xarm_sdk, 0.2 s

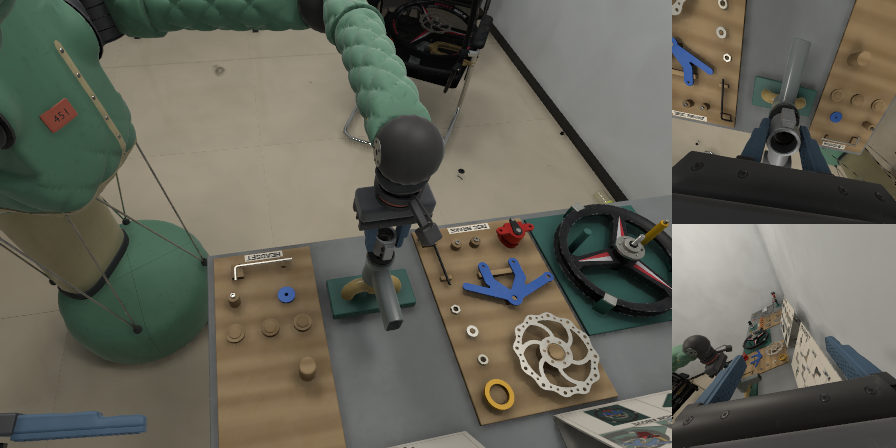R 700 -599 447, 91 34 -23, 30 -94 -16, 110. L 832 -164 194, 0 0 -100, -91 -42 0, 39. Base. Camera 816 -568 772, -10 58 -81, 97 23 5
right.set_servo_cartesian([699.9, -599.0, 447.2, -145.6, -73.5, -15.4])
right.set_gripper_position(850)
left.set_servo_cartesian([832.5, -164.1, 194.3, 179.8, 0.2, -65.2])
left.set_gripper_position(298)
base.move(0.0, 0.0, 0.0)

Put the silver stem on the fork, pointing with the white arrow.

right.set_servo_cartesian([698.5, -598.7, 448.5, -145.6, -73.6, -15.4])
left.set_servo_cartesian([832.5, -164.8, 188.7, 180.0, -0.1, -65.2])
left.set_gripper_position(3)
base.move(0.1, 0.0, 0.0)
